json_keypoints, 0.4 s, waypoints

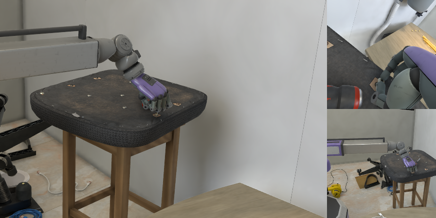R 554 732 208, 2 18 -98, 99 -11 0, 0, tips 19 37 103, 19 57 102, 7 34 79, -8 30 73, -17 31 64. Camera 964 -712 783, -24 90 -35, 96 28 7
{"arm": {"points": [551.0, 711.1, 326.5, 543.9, 733.4, 208.4, 563.8, 731.2, 208.4], "thumb": [18.9, 37.4, 102.9], "index": [19.3, 57.2, 102.4], "middle": [6.8, 33.6, 79.2], "ring": [-8.2, 29.7, 72.6], "little": [-17.0, 31.0, 63.8]}}

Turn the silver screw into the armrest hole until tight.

{"arm": {"points": [557.9, 726.0, 327.1, 546.1, 726.0, 207.2, 563.7, 737.1, 207.3], "thumb": [18.8, 31.9, 103.5], "index": [18.3, 62.7, 104.0], "middle": [6.8, 33.5, 79.0], "ring": [-8.6, 29.4, 71.8], "little": [-16.3, 31.1, 64.1]}}
